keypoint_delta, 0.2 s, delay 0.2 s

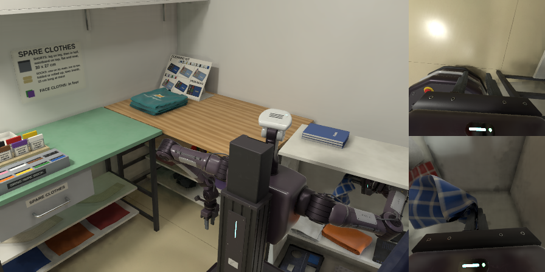R 791 961 1520, -59 16 79, -15 -98 10, 5. L 54 1260 1482, 0 100 0, 62 0 78, 41. Base. Camera 1661, 1 43 90, 100 -2 0

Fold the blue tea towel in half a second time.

R500500499499494500500503499 L500500499499499501499499501 B413517500
